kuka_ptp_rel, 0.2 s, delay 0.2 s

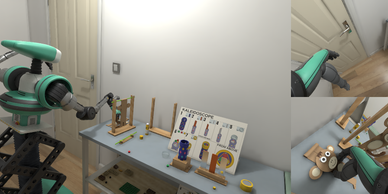R joints 54 -1 -20 59 -24 -110 97, 609 -212 17, 0 0 -100, 1 -100 0, 40, tips 16 19 124, 23 73 125, 6 75 125, -10 43 57, -22 41 52. L joints 78 110 -36 112 105 -80 9, 380 462 380, 0 0 -100, -100 0 0, 96, tips 15 12 123, 21 -106 124, 4 -106 125, -13 -107 122, -28 -104 102. Torso joints 208. Base. Camera -552 -1209 677, 81 52 -27, 56 -83 8

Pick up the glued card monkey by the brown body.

R: PTP_REL {A1 -0.04, A2 0.07, A3 -0.01, A4 0.70, A5 -0.08, A6 -0.55, A7 -0.28}
R: GRIP(24.8)
L: PTP_REL {A1 0.13, A2 0.20, A3 -0.14, A4 0.07, A5 0.14, A6 0.08, A7 -0.10}
